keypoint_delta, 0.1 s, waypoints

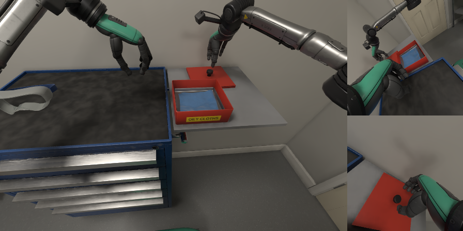R 167 260 591, 0 100 0, 1 0 100, 50, tips 15 14 124, 21 79 125, 4 79 125, -12 80 122, -28 82 109. L -108 196 375, 4 100 1, -98 4 -18, 21, tips 15 -29 124, 21 -65 125, 4 -65 125, -13 -65 121, -28 -67 109. Base. Head -6 39. Camera 1306, 1 71 70, 100 -1 0

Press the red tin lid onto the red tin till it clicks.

R499499499501500505501500496i500500500r500500500l500500500 L487499499497500500506500501t500500500i500499500m500501500r500500500l500500500 B500500500 E500497
